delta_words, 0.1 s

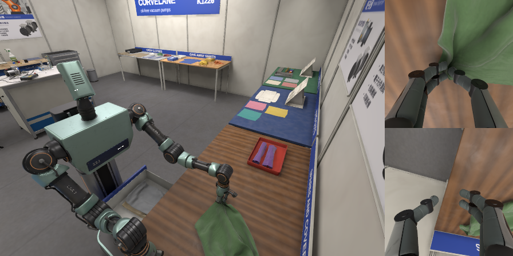R -147 798 236, 23 96 -16, 26 10 96, 40, tips 0 -29 146, 12 28 147, -12 28 147. L 154 896 603, 1 100 2, -67 2 -74, 0, tips 0 7 147, 12 -9 147, -12 -9 148. Base. Camera 1716, -1 55 84, 100 2 0

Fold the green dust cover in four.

R right 0t500500500i500500500m500500500 L right 1 up 8 away 3 tipaway 0t500470482i500523488m500523488 B500500500
